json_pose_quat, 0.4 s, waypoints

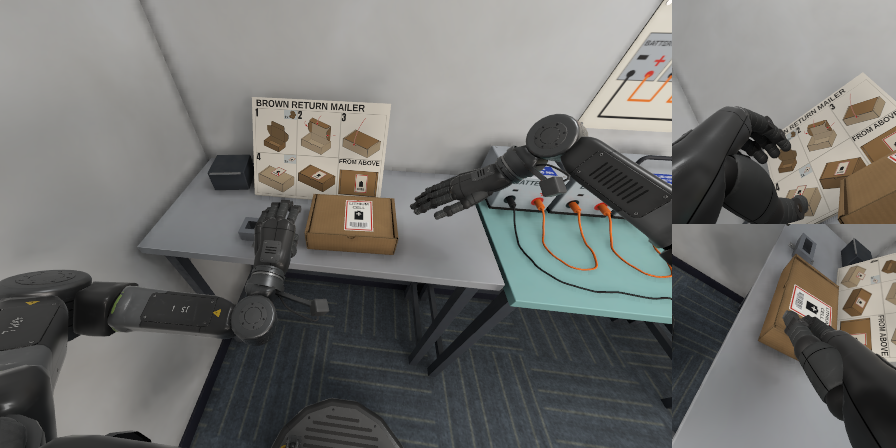R 512 -227 145, -1 -10 -99, 15 98 -10, 30, tips 55 104 74, 27 144 97, 4 153 102, -18 145 97, -40 124 84. L 454 145 150, 88 0 -47, -47 0 -88, 50, tips 15 -14 124, 21 -79 126, 4 -79 125, -12 -80 121, -28 -82 110. Base. Camera 80 9 562, 68 8 -73, 11 -99 0
{"right": {"position": [0.512, -0.227, 0.145], "rotation": [0.003, -0.077, -0.996, 0.050], "gripper": 0.030, "thumb": [0.055, 0.104, 0.074], "index": [0.027, 0.144, 0.097], "middle": [0.004, 0.153, 0.102], "ring": [-0.018, 0.145, 0.097], "little": [-0.040, 0.124, 0.084]}, "left": {"position": [0.454, 0.145, 0.150], "rotation": [0.363, -0.608, 0.605, -0.364], "gripper": 0.050, "thumb": [0.015, -0.014, 0.124], "index": [0.021, -0.079, 0.126], "middle": [0.004, -0.079, 0.125], "ring": [-0.012, -0.080, 0.121], "little": [-0.028, -0.082, 0.110]}, "base": [0.000, 0.000, 0.000]}

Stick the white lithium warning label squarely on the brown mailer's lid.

{"done": true}
